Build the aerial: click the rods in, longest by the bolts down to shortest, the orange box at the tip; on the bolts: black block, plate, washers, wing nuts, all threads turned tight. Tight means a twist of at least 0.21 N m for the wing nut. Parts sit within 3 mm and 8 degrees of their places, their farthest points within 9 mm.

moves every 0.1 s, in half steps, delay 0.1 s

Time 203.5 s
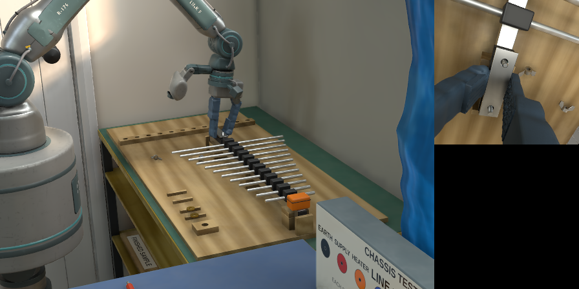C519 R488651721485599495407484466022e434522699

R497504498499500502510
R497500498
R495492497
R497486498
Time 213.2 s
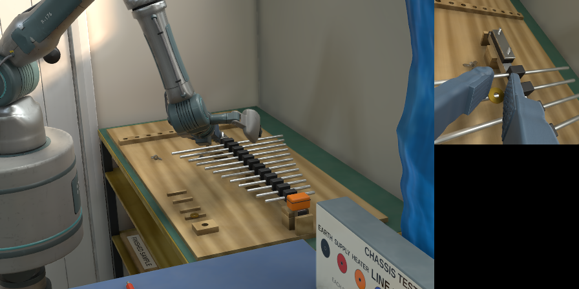C519 R490641694517550585599490486017e439524651

R510484590501456498500
R509484588501456498500
R510488583500460500500
R506500559500470500500
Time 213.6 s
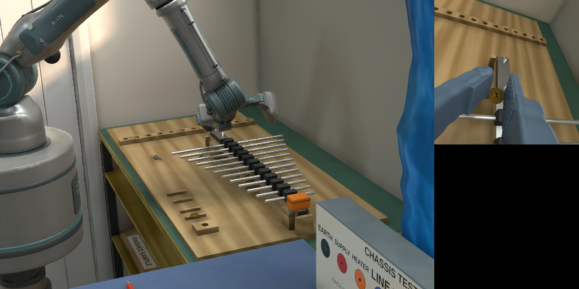C519 R492638712490550586598489518017e445528663

R503512535500482500500
R499512512503494499500
hold
hold
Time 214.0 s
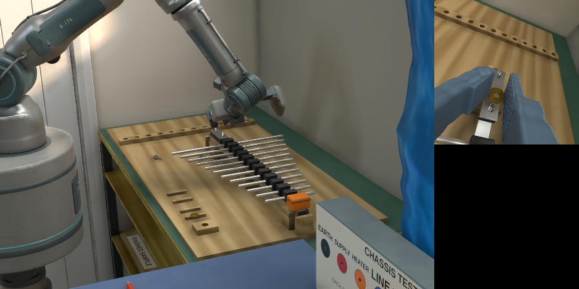C519 R493639721476550583594490533017e449533669

hold
hold
R500512500499498502500
R504524498499496502500
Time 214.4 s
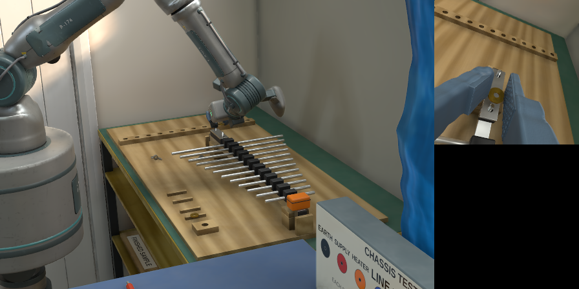C519 R493640721477549584594490532017e450533669

R503526499499496502500
R500518500
R497510501
R498510499
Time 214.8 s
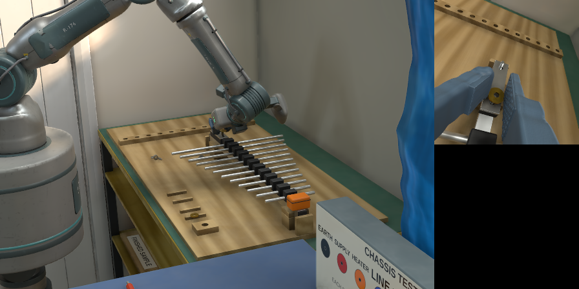C519 R494645720474550583593491534017e452538669

R498510499
R497510501
hold
hold
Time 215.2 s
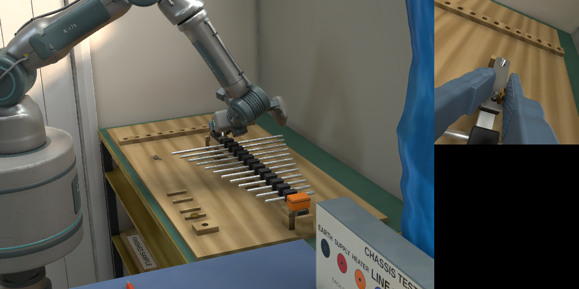C519 R494646720475550583593491534015e453539669

hold
hold
hold
R499496502
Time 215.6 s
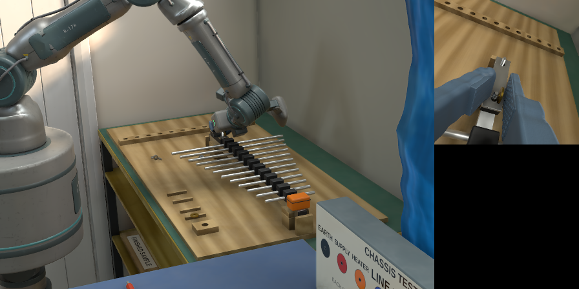C519 R494646720475550583593491534015e453539669

hold
hold
hold
R497490501500500500508
R499482502
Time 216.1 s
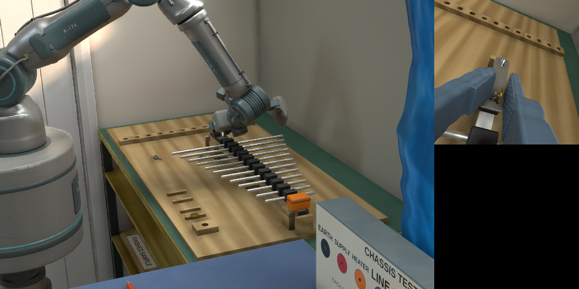C519 R494646720475550583594491534015e453539669

R500470500
R499464502499498497500
R497462501496494488500
R496468499494486477500
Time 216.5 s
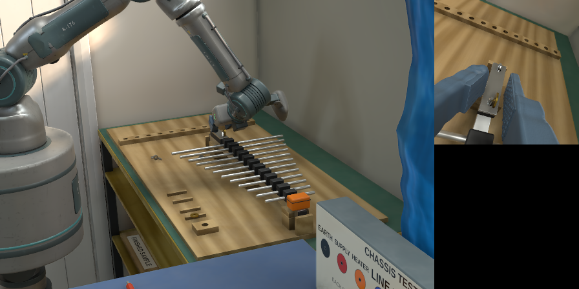C519 R495641720475550583593490534023e451536669

R494480498488472456500
R493496496484458441500
R492502497479450434500
R493504496478446435500
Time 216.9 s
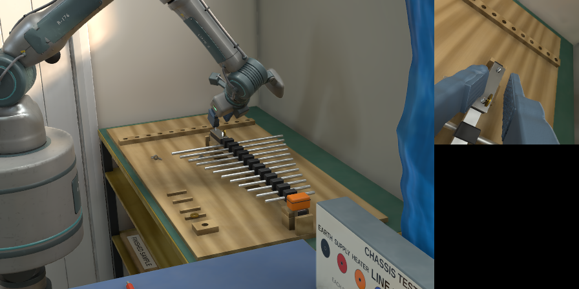C519 R494638720476562574580470551023e445528672

R492502494476442439500
R492502494475438443500
R492502494475434447500
R493502493473432453500
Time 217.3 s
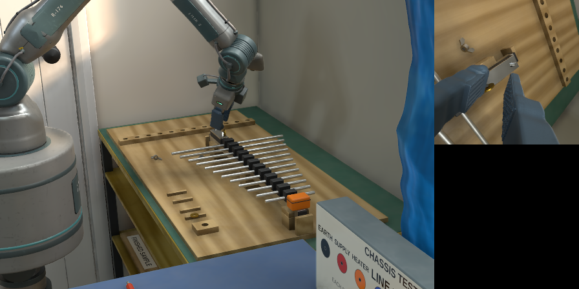C519 R492639719482582554536454581023e437519678

R493500493473430458500
R493500496474434463500
R495508497479450474500
R495516497486470486500
